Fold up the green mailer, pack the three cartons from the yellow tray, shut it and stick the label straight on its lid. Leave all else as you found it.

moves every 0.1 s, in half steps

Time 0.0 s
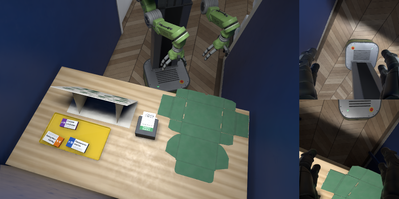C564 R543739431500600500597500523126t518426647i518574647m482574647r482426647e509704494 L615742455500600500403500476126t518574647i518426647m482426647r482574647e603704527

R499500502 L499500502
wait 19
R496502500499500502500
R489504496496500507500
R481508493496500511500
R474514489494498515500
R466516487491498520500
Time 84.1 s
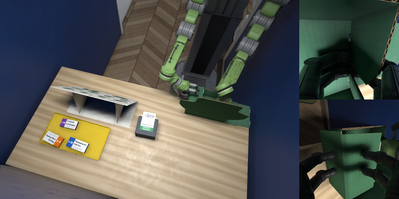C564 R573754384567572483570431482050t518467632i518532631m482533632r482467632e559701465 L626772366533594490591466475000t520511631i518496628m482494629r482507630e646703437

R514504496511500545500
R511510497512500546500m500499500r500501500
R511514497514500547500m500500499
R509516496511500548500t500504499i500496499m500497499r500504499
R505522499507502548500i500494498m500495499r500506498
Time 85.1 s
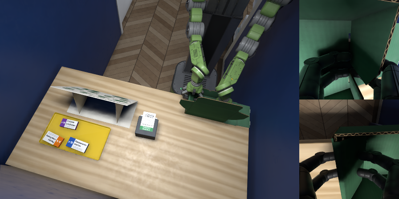C564 R573763384502599486597495476034t518474630i518524628m482522628r482475629e574704469 L626772366532594490591466475000t520511631i518496628m482494629r482507630e646703437

R498526511487502511500t500507498i500493499m500494499r500509498
R497522510485500510500r500509498
R495520509486500508500t500506499i500491498m500493499r500509498
R498520508487500506500t500505499i500491498m500494498r500508498
R497516505487500506500t500505499i500492498m500494498r500508498
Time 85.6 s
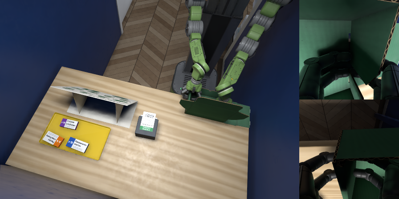C564 R571768386493596473597500475020t518481628i518517627m482515627r482482628e575709478 L626772366532594490591466475000t520511631i518496628m482494629r482507630e646703437

R497514505488500505500t500505499i500492499m500494498r500508498
R495516504t500505499i500492498r500509497
R493516505i500491498m500493497r500509497
R493516505500498500500t500504499i500491497m500492496r500510496
Rt500504499i500490497m500491496
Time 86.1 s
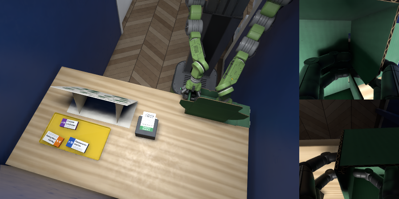C564 R570768386493594468597499475016t518484627i518517627m482515627r482485628e574710482 L626772366532594490591466475000t520511631i518496628m482494629r482507630e646703437

Rt500504499i500489497m500490495r500510495
R495516504t500504499r500510495
Rt500504499i500489496m500489494r500511494
Rt500504499r500511494
Rt500504499i500490496m500489494r500511494
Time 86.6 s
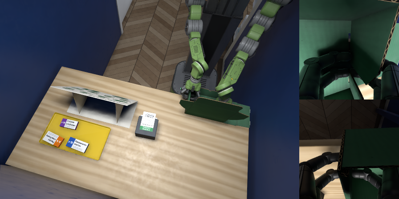C564 R570768386492594468597500475009t518486626i518512626m482511626r482487626e574710482 L626772366533594490591466475000t520511631i518496628m482494629r482507630e646703437

R497512505501500498500t500504499i500491497r500511494
R497508505500500493500m500491495r500511495
R494504506498500487500t500509498i500488496m500486493r500516493
R492502507497500485500m500484492r500517493
R490500506497500485500t500509497i500486494m500483490r500517492
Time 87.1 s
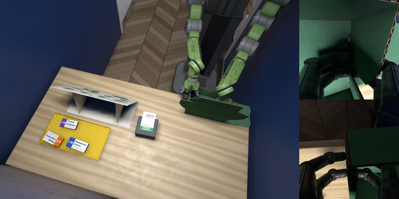C564 R569768386499594467597492476005t518489628i518510627m482511627r482490627e573710483 L626772366532594490591466475000t520511631i518496628m482494629r482507630e646703437

R488502505497500485500t500509496i500484491m500480487r500516490
R487502506496500486500t500509495i500483489m500479485r500516489
R485502505496502486500t500509494i500481487m500477483r500517488
R483502506497502489500t500510494m500477482
Ri500480486m500475481
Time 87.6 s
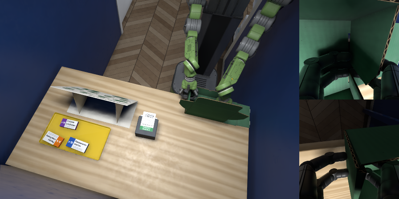C564 R569768386510593464595481477005t518490628i518511629m482513629r482492628e572711485 L626772366532594490591466475000t520511631i518496628m482494629r482507630e646703437

R485502505500502496500t500511492i500479485m500477484r500518486
Rt500512492i500478484m500476484
R488504505500502500500t500512491i500477483m500475483r500519485
R494506503503502511500
R496508502506502517500t500513490i500476482m500474481r500520484
